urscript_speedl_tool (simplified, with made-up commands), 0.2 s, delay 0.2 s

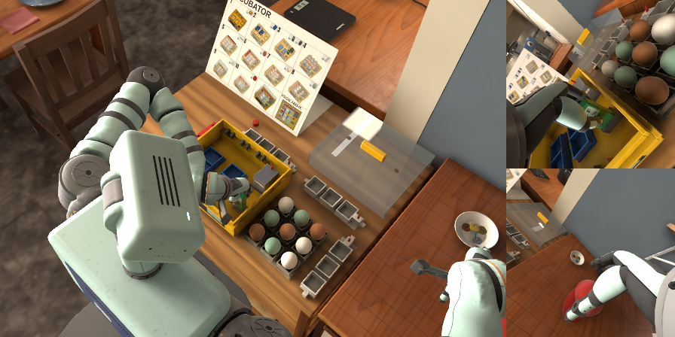R 360 768 274, 0 100 0, 67 0 74, 81, tips 13 -10 103, 18 89 104, 3 90 105. L -34 1082 603, -2 100 7, -75 3 -66, 10, tips 14 -28 105, 18 -51 105, 3 -50 106. Base. Camera 1999, 0 84 55, 100 0 0

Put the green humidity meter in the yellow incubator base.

right: speedl(in_tool([0.000, 0.000, 0.000, 0.00, 0.00, 0.00]), a=5)
right: rq_move(0)
right: set_thumb([0.000, 0.000, 0.000])
right: set_index([0.000, 0.000, 0.000])
right: set_middle([0.000, 0.000, 0.000])
left: speedl(in_tool([-0.001, 0.000, 0.002, 0.00, 0.00, 0.00]), a=5)
left: rq_move(255)
left: set_thumb([0.000, 0.000, 0.000])
left: set_index([0.000, 0.000, 0.000])
left: set_middle([0.000, 0.000, 0.000])
set_base([0.000, 0.000, 0.00])
